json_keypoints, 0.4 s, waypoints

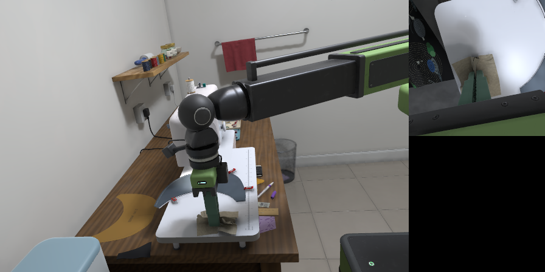R 717 374 838, 0 0 -100, 0 -100 0, 3. Camera 602 919 1253, 18 -92 -35, -98 -14 -15
{"arm": {"points": [717.6, 374.6, 958.0, 717.4, 385.8, 838.0, 717.3, 363.0, 838.1]}}

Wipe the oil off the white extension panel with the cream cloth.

{"arm": {"points": [683.4, 384.3, 957.0, 683.2, 397.3, 837.0, 683.1, 371.8, 837.0]}}
